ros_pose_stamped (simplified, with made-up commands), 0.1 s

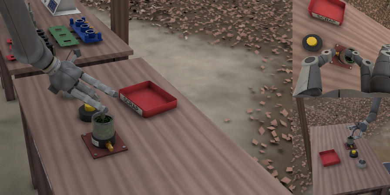R 613 10 157, 66 -7 -75, 21 -94 27, 26, tips 0 -29 175, 30 121 160, 0 20 177, -30 124 157. Base. Camera 236 -1062 821, 42 76 -50, 88 -47 3
pose: {position: {x: 0.6133, y: 0.0105, z: 0.1571}, orientation: {x: 0.924, y: 0.149, z: 0.340, w: 0.094}}
gripper: {position: 0.0264}
thumb: {thumb_x: 0.0000, thumb_y: -0.0292, thumb_z: 0.1753}
index: {index_x: 0.0303, index_y: 0.1214, index_z: 0.1599}
middle: {middle_x: 0.0000, middle_y: 0.0205, middle_z: 0.1768}
ring: {ring_x: -0.0303, ring_y: 0.1244, ring_z: 0.1573}
base: {forward: 0.0000, left: 0.0000, turn_left: 0.000}

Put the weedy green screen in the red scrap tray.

pose: {position: {x: 0.6087, y: -0.0091, z: 0.1566}, orientation: {x: 0.918, y: 0.082, z: 0.380, w: 0.076}}
gripper: {position: 0.0189}
thumb: {thumb_x: 0.0000, thumb_y: -0.0255, thumb_z: 0.1750}
index: {index_x: 0.0303, index_y: 0.1244, index_z: 0.1575}
middle: {middle_x: 0.0000, middle_y: 0.0198, middle_z: 0.1766}
ring: {ring_x: -0.0303, ring_y: 0.1243, ring_z: 0.1574}
